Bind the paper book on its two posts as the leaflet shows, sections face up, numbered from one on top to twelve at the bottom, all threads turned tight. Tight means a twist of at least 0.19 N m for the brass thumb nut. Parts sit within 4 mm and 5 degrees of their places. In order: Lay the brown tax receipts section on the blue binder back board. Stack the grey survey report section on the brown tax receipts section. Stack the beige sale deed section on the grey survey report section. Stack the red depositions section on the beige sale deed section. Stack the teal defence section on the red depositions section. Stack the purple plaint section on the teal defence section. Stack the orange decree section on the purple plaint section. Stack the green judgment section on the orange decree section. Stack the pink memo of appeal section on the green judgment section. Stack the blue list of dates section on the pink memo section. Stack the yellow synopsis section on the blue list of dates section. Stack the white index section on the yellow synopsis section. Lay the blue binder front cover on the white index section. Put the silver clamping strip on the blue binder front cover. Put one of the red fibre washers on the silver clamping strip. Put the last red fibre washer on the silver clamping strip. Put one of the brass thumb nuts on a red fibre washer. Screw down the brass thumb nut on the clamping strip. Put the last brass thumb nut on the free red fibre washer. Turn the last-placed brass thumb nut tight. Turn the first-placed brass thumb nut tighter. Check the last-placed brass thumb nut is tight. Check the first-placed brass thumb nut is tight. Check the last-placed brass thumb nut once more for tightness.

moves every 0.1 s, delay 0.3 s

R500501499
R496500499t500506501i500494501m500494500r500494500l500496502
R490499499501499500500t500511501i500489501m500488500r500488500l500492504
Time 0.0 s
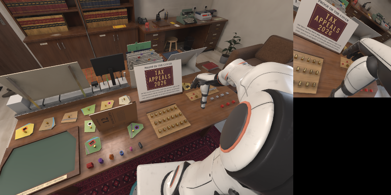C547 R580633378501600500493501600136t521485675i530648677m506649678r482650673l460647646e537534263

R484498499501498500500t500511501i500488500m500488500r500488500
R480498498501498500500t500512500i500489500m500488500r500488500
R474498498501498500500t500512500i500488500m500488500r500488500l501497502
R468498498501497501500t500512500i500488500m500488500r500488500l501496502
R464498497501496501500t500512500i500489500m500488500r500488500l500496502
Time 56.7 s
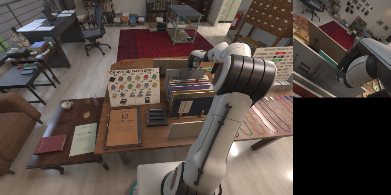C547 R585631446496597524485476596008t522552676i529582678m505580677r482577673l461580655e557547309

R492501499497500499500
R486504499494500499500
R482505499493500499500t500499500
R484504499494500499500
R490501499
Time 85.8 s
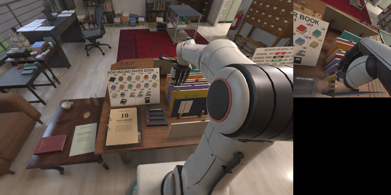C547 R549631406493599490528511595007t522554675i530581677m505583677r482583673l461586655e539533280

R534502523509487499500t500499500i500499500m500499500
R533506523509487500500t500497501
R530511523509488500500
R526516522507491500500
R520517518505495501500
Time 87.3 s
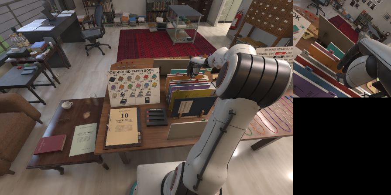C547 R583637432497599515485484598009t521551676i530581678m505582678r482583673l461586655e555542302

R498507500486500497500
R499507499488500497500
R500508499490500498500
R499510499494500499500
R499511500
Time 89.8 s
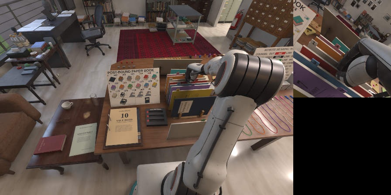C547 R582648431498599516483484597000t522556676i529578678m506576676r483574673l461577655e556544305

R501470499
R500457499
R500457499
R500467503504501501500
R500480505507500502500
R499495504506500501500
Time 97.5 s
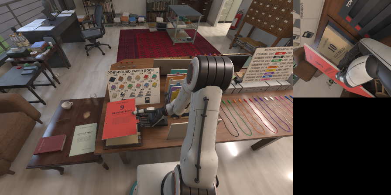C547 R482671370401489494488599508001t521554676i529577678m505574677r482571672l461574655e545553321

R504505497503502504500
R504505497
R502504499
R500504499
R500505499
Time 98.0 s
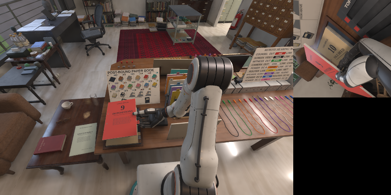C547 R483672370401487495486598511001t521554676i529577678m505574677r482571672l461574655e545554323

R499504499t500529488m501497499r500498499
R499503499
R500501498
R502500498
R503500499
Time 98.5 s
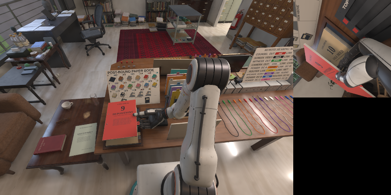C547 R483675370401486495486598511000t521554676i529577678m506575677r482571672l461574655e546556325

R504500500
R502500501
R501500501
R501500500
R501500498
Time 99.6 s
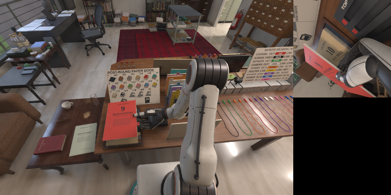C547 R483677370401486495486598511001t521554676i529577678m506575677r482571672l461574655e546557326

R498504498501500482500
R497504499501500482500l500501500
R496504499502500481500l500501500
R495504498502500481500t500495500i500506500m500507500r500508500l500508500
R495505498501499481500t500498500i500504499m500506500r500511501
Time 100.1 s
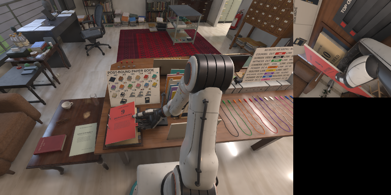C547 R482680369401511495510599514005t521552677i529579679m506577677r482572672l461575655e540548316

R495506498501500482500t500494500i500509499m500511500r499519501l500509500
R495506499502500482500t500498500i500504499m500504500r500507500l500507500
R495504498502500482500t500496500i500505499m500503500r501503499l500507500
R495502499501500483500i501502499m500501500r501499499l500505500
R495501499501500484500i501501500m500501501
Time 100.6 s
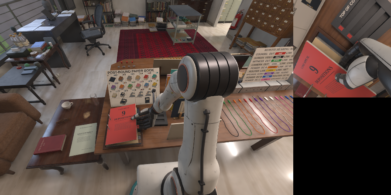C547 R481685369411545496543589516015t521549676i529586678m506584677r482585673l461584655e532542305

R495499499501499484500
R502498500501500487500i500498500
R514498501501500493500i500497500
R524498502
R527498502i500497500
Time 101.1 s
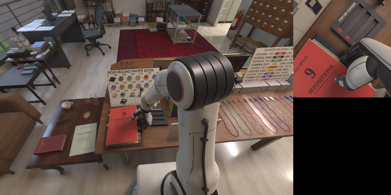C547 R479688369429570497568570519024t521545676i530592678m506588678r482589672l461592655e526539298

R523489504500499499500
R517472508500496497500
R513456513501491493500
R513446517502485489500
R516442521503481486500
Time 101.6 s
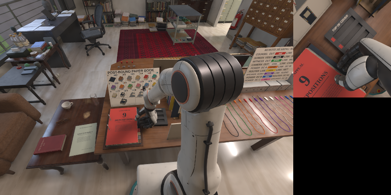C547 R490686371433574498573566520022t521545676i530588678m506588678r482589672l461592655e529538296

R520443525504479485500
R524448529505479486500
R528454532506479486500
R533461536508479487500
R536468539509479488500
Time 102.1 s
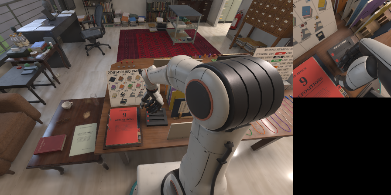C547 R500658381452587485576549544022t521545676i530588678m506588678r482589672l461592655e532534285

R540476540510479488500t501502499m500499499
R542482541512479489500t501505499i499499500m500498499
R543485542513480490500t500501500i500501500m500499500
R544486542514480491500t500503500i500499500m500499500
R542488540515480492500t500497501i500500501m500501500
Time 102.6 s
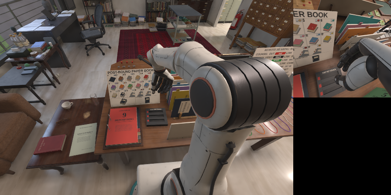C547 R520639400481597485560524576021t521545676i530588678m506588678r482589672l461592655e534534286

R542488539515481493500
R538489534514484495500
R531492526512487497500
R525493521510490498500
R522494519509491498500
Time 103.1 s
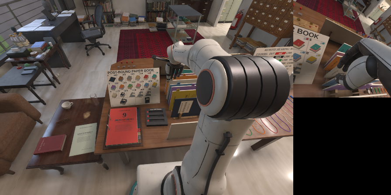C547 R544633424498600504528496596020t522546676i530588678m506588678r482589672l461592655e538536290

R521495518508492499500
R522495519507493499500
R523495520507493499500
R524495522507493499500
R531496530506494500500
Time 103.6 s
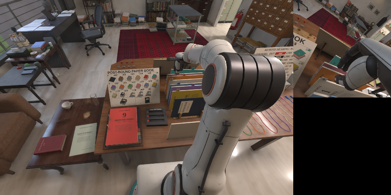C547 R558629437500598520507480598021t522545677i530587679m506588678r482589672l461592655e543538296

R538499539
R542507544
R541514544
R535518539502500500500
R527519530
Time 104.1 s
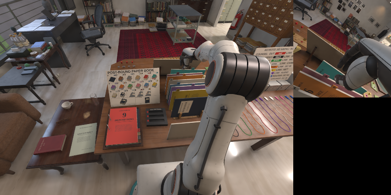C547 R574628453499596528496472596021t522545677i530587679m506588678r482589672l461592655e552545309

R518515520
R509510512
R502503506
R500501501
hold
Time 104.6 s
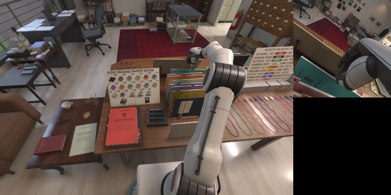C547 R591637471498596527495473596021t522545677i530587679m506588678r482589672l461592655e562563327

hold
R499509499
R499520499501501500500
R499524499
R500521499
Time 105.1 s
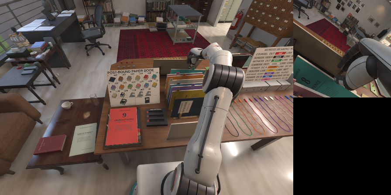C547 R592639473499596529496471596021t522545677i530587679m506588678r482589672l461592655e563565329

R500520499
R500519499
R499512499
hold
hold
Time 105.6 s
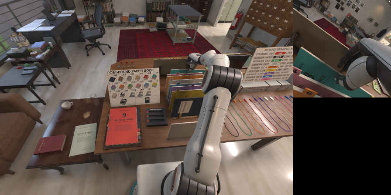C547 R592650473499595530496470595021t522545677i530587679m506588678r482589672l461592655e563567331

Rt500503500i500495499m500498500r500498500l500497500
Rt500505500i500493499m500496500r500496500l500495500
Rt500505500i500494500m500496500r500496500l500495500
Rt500505500i500496500m500496500r500496500l500495500
Rt500504500i500495500m500496500r500496500l500495500
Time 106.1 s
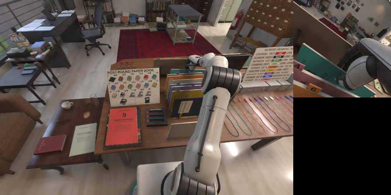C547 R592653473499596530496470595019t522546677i530586678m506587678r482588672l461591655e564568331

Rt500504500i500495500m500495500r500496500l500495500
Rt499500500i500499500m500495500r500496500l500495500
Ri500501499m500495500r500496500l500495500
Rm500495500r500496500
Rt500507498i500495499m500500499r500493500l500496500
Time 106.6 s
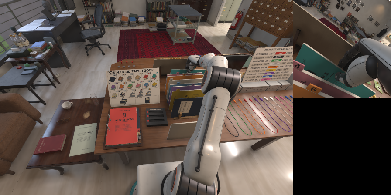C547 R592653473499596530496470595006t522552677i530578679m506580678r482581672l461582655e564568331

Rt502519494i499489497m500498498
Rt503529490i499485495m500495497r500497499
Rt503531488i499484494m500493497r501495498
hold
Ri498482493r501495498
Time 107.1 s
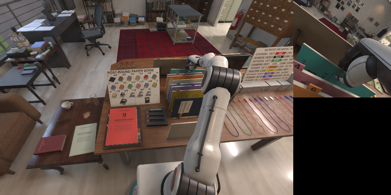C547 R592653473499596530496470595002t521553677i530577678m506577677r482575673l461575655e564568331

Rr501495498
hold
R500497499
R499491499
R499481499
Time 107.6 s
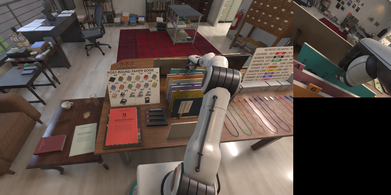C547 R592653473499596529496471596001t522555676i529577678m505576677r482575673l461575655e564568331

R496466498
R492454497
R488444496
R485438495
R484434494
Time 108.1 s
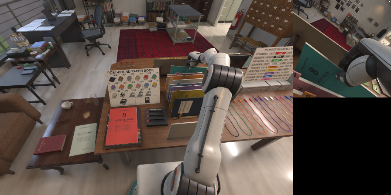C547 R591643473499595530497470595000t522555677i529577678m505575677r483573672l461575655e563565329

R484436494
R483436494
R482437493499500500500
R478439489497501500500
R472446483495503500500
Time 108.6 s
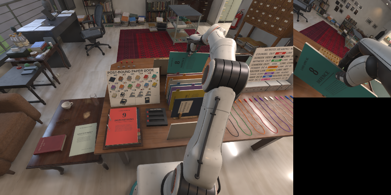C547 R583610471499595530497470595000t522555677i529577678m505575677r483573672l461575655e557556322

R464465474489507500500
R460484467482512501500
R461502467479515503500
R465513467478515504500m501496498r500498499
R468521467477515505500
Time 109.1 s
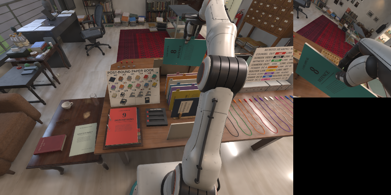C547 R568585461500598518505482598000t522555677i529577678m505575677r483572672l461575655e551551318

R468524466477515506500
R468525466478515508500
R469525465478515510500
R470526465478514511500
R470526465479514512500
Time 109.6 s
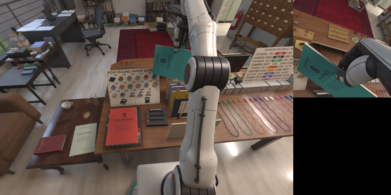C547 R549593442489598482534521592000t522555677i529577678m506575677r482572672l461575655e543553321

R470527464480514514500
R471527463481515515500
R472527463483515516500
R471527462484515517500
R472526462485515518500
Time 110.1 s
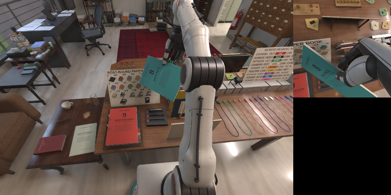C547 R531606422459581457548559565000t522554677i529576678m506575677r482572672l461575655e540554323

R472526462486515519500
R472527461488515520500t502530488m500497499
R471528460489515520500
R471529460491515520500
R472531462492516521500
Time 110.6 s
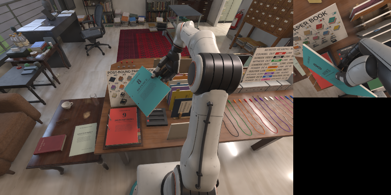C547 R513620402424549457538587532000t522554677i529576678m506575677r482572672l461575655e542546313

R472534463494516521500
R473538465495516521500
R474545466496515520500
R476552469498513516500
R479557476499508510500
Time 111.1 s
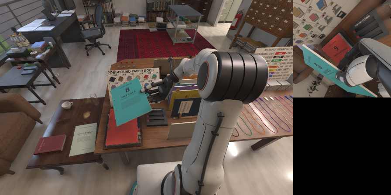C547 R495635383403509479507599512000t521554677i529576678m506575677r482572672l461575655e543540302

R483557482499504504500
R489549488
R495536493
R498523496
R499513498
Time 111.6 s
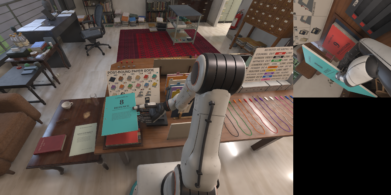C547 R483662371401487493486599510000t521554677i529576678m506575677r482572672l461575655e545547314

hold
Ri500483493m500498500r500499500
hold
hold
R501502498498502502500
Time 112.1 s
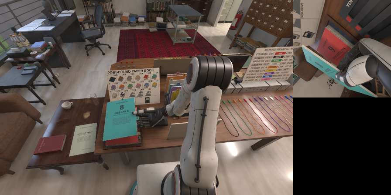C547 R482671370401488494488599510001t521554677i529576678m506575677r482572672l461575655e545553322

R502504497497503503500
R502505498
R501504499
R500504499500500501500
R500505499
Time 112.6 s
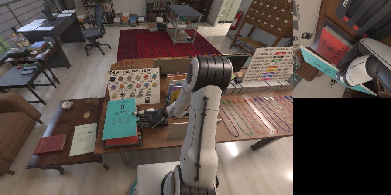C547 R482672370401486497486599507001t522553677i531575678m506576678r482573673l461575655e545554323

R499504499
R499503499
R500501498
R502500498
R503500499
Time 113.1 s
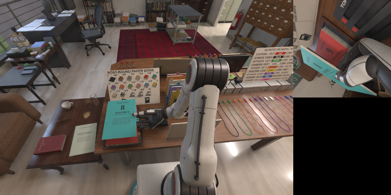C547 R482675370401486497485599507001t522553677i531575678m506576678r482573673l461575655e546556325

R503501500
R500500501r501497498
R498500501
R499500499
hold
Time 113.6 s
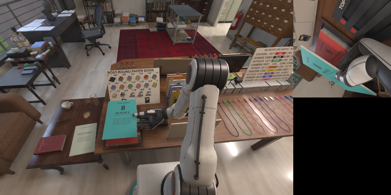C547 R483676370401486497486599507001t522554677i531575678m506576678r482573673l461575655e546557326

R501499498r500498499
hold
R500499499
hold
R500498499
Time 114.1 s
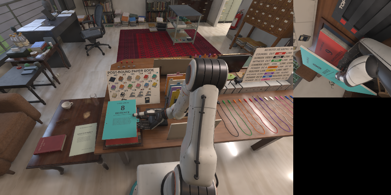C547 R482677370401486497486599507001t522554677i531575678m506576678r482574672l461575655e546557326

R501495498
R501491497
R501488497
R500489498
R500493499
hold
R501498499
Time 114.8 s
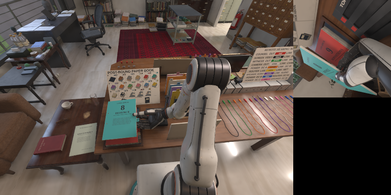C547 R482674369401486497486599507001t522553677i531575678m506576678r482574672l461575655e546555324

hold
hold
hold
R500500500497499501500
R500501501495498501500
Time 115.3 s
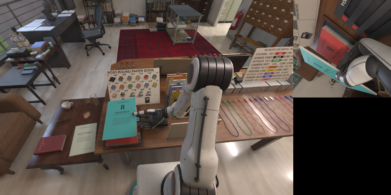C547 R483672369401486497486599507001t522553677i531575678m506576678r482574672l461575655e545553322

R500502501496499501500
R500503500
R500504499
R500504499
R499504499
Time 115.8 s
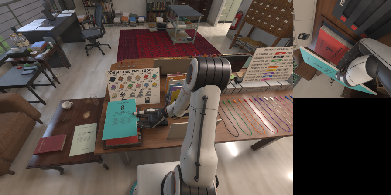C547 R482673369401486497486599502001t522553677i531575678m506576678r482574672l461575655e545555324

R498503499
R500501498
R501499498
R502499499
R502499500
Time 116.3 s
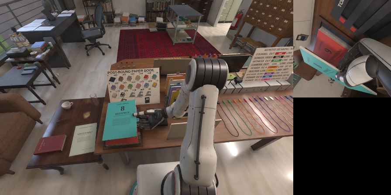C547 R482676369401485496485599502001t522553677i531575678m506576678r482574672l461575655e545557326

R501500501
R500500501
R498499500
R498499498
R500500497
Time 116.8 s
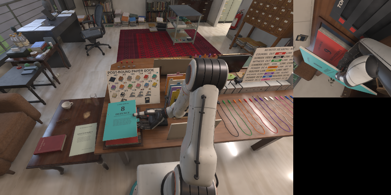C547 R483676370401486496486599502001t522553677i531575678m506576678r482574672l461575655e546557326

R501500497
hold
R500499500
hold
hold
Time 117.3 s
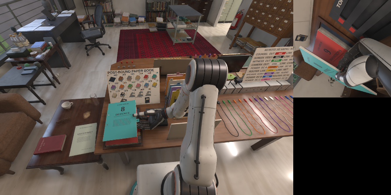C547 R482677369401486497485599502001t522553677i531575678m506576678r482574672l461575655e546557327

hold
R500501499501500492500t501516495i499491497m500498499r500499500
R499503499501500484500t500499500i500499500m500499500r500499500
R497502499502500482500i500501500m500501500r500501500l500501500
R497503498502500482500t500501500i500500499m500501500r500500499
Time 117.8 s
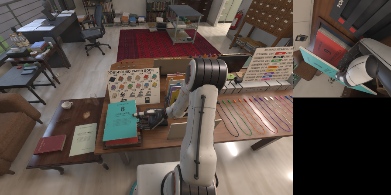C547 R482677369401487497487599502001t522553677i531575678m506576678r482574672l461575655e546557326

R496504498501500481500t500501500i500501500r500501500l500501500
R495504498501500481500
R495504498502500482500t500495499i500506500m500506500r500505500l500507500
R496504498502500481500t500499499i499503499m500503500r500507500l500506500
R496505498501500481500t500495499i499508499m500507500r500511501l500510500
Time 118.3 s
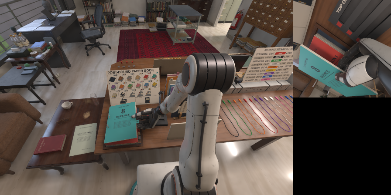C547 R481681369402521497521598505004t522551678i531578678m506577678r482575672l461576655e538547314

R495505498501500481500t500499500i499505500m500503500r500507500l500503500
R495504498501499481500t500496500i499508500m500506500r500506500l498508500
R495502499502499481500i500503500l500505499
R495501499502500481500i500501500l500506499
R497498500502500482500l501504499
